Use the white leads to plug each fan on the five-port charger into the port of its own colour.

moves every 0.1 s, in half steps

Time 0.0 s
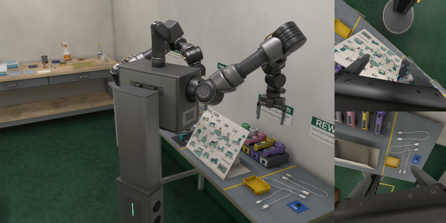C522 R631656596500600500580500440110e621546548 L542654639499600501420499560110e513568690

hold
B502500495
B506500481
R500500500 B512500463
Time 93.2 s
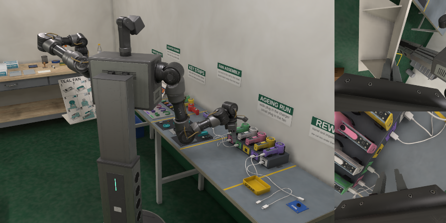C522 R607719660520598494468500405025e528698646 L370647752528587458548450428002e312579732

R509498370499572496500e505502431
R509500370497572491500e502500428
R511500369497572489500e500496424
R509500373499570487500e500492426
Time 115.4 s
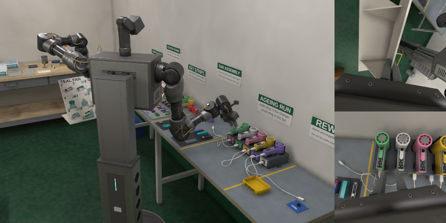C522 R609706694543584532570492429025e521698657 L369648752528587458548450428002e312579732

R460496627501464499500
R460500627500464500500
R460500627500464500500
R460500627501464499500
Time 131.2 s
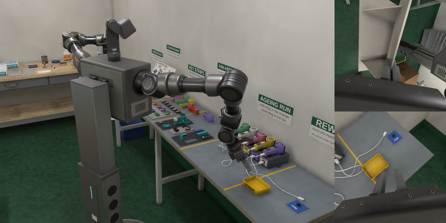C522 R601704562554583488492491401024e568590536 L409648748508587450513450414002e347579752

L510498502 B536499451
R505506498 L511498500 B544498440
B550497432
R505504497 B554497430
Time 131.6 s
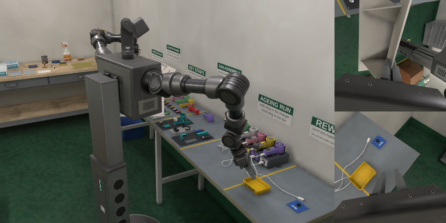C522 R603705544550584478474491404024e566590526 L449648763498587450497450414002e385579777

R500500498 B556496427
B556496426
B553497431
B548497438
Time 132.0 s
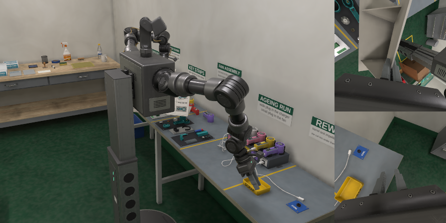C522 R602705525544584468454491412024e561590514 L498648771487586451479450416002e439579798

B542498443
B535498454
R498498500 B525499469
B515499481
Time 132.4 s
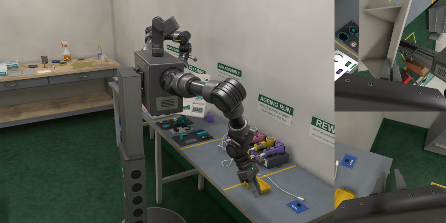C522 R599705513540584463443491418024e556590507 L527648770481586453468450420002e476579806

hold
R496496501 L488496500
hold
hold
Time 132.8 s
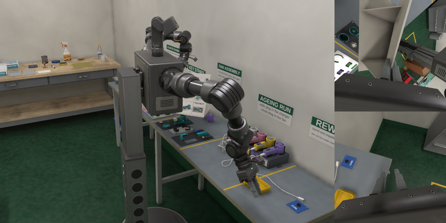C522 R598704513540584463443491419024e556590507 L526647771481587454468450420002e478579807

hold
hold
hold
hold
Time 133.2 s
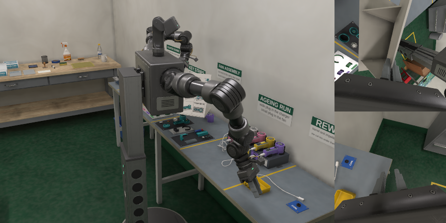C522 R599705513540584463443491419024e556590507 L527648771481586454468450420002e478579807

hold
R498500500
R509502504 B500500500
R525508516502500500500
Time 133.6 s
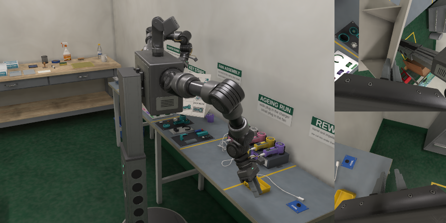C522 R600705514540584463443491419024e555591507 L527648771481587454468450420002e478579807

R541512527504502501500
R548512530504504501500
R550510528504504499500e429678480
R548510528504504501500e459674507
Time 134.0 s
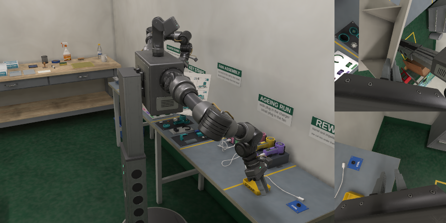C522 R610708520539585465440494420024e546616502 L527648771481586453468450420002e478579806

R562514542504502501500e509650539
R576518549504504501500
R583520556504504501500
R593522563506504501500e581556567
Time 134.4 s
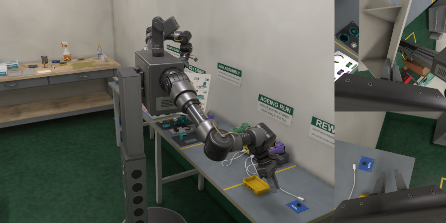C522 R626712531536587468439496421024e552644513 L527648771481587454468450420002e478579806

R599522566508506501500e593520565
R603520565508506501500e590516571
R603522565508506501500e581524581
R601526565508506501500
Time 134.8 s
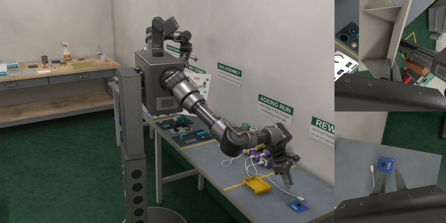C522 R648717545533590472435500424024e572649529 L527648771481587454468450420002e478579806

R599532564508506501500
R580552551507504507500
R557568536508504509500
R534562520507504507500
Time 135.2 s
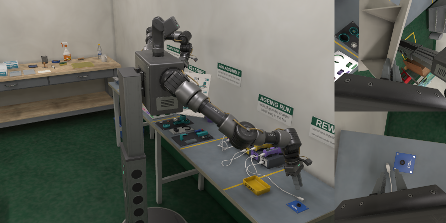C522 R664729556527593476433500426024e586652549 L527648771481586453468450420002e478579806

R520546509505504505500
R508522501
hold
hold
